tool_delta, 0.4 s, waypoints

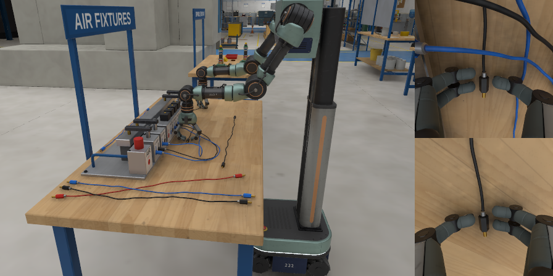R -33 593 2041, 0 100 0, -48 0 88, 24, tips 0 -21 130, 12 19 131, -12 20 131. L -99 591 1476, 0 100 0, 99 0 -13, 23, tips 0 21 129, 12 -20 131, -12 -20 131. Base. Camera 584, 0 37 93, 100 1 0

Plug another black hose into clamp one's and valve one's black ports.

R500500502500500500494t500505500i500495500m500495500 L501500503500500500494t500495500i500505499m500506499 B500500500
